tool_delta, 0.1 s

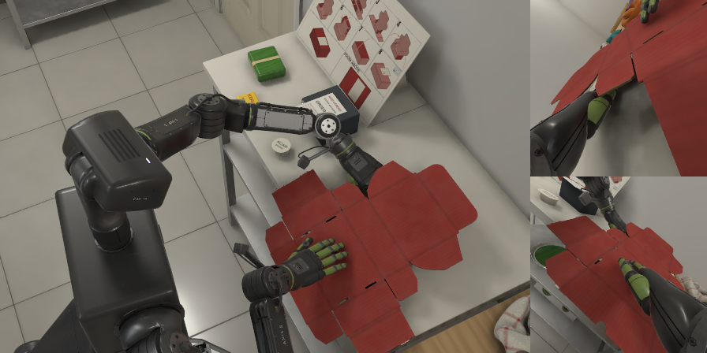R 62 1404 774, 13 97 20, 77 -22 60, 30, tips 55 104 74, 27 144 97, 4 154 101, -18 145 97, -39 122 86. L 240 1424 1009, 37 93 -5, -54 26 80, 27, tips 55 -104 74, 26 -139 102, 5 -153 102, -17 -145 98, -40 -123 85. Base. Camera 2244, -2 80 60, 100 2 0

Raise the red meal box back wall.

R504497521502498505500i500500500m500500500r500500500l500499501 L500500500500500500501t500500500i501495493m500501500r500500500l500500500 B500500500
